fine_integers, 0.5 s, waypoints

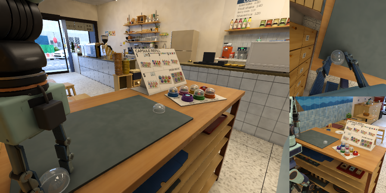R 394 311 31, 1 0 -100, 55 -84 1, 51. Base. Camera 135 304 272, 69 -63 -35, -67 -74 1
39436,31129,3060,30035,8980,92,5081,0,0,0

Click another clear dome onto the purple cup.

39627,28999,9326,30075,8856,132,4644,-15,-1,0
